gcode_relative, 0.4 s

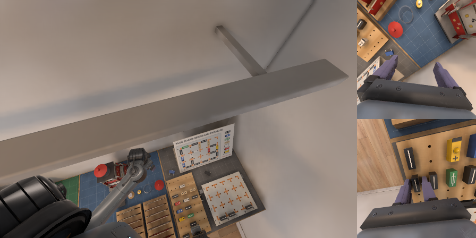R 99 -159 35, 0 0 -100, 64 77 0, 30. L 240 280 188, 0 0 -100, 0 100 0, 94. Base. Camera 216 35 1021, 42 26 -87, 54 -84 0

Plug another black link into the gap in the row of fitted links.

T1 G91 G1 X-0.3 Y-0.3 Z-0.5 A0.0 B0.0 C0.0 S3.0
